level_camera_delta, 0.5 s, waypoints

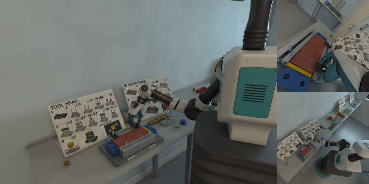R -40 580 983, -2 100 -1, -80 -2 -60, 23, tips 15 28 124, 24 65 126, 6 66 125, -10 43 56, -22 42 51. Base. Camera 664, -1 35 94, 100 4 0

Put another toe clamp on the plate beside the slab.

R501501500500500500506t500496500i500504500m500503500r500500500l500500500 B500500500
